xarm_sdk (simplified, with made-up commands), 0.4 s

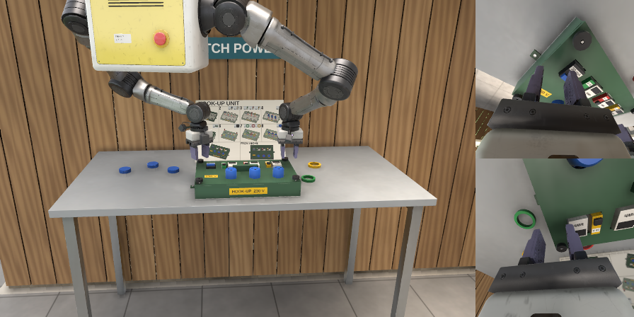R 365 -398 118, 0 0 -100, -20 98 0, 38. L 288 -51 118, 0 0 -100, 74 -67 0, 38. Base. Camera -1127 -470 614, 93 17 -33, 19 -98 0
right.set_servo_cartesian([365.5, -397.6, 118.4, 179.9, 0.0, -168.4])
right.set_gripper_position(348)
left.set_servo_cartesian([288.3, -51.0, 117.7, -179.9, 0.0, 48.0])
left.set_gripper_position(343)
base.move(0.0, 0.0, 0.0)

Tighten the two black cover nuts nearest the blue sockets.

right.set_servo_cartesian([322.2, -409.9, 124.0, 180.0, 0.1, -116.1])
left.set_servo_cartesian([251.9, -59.8, 119.4, -179.8, 0.0, 98.1])
base.move(-0.1, 0.0, 0.0)
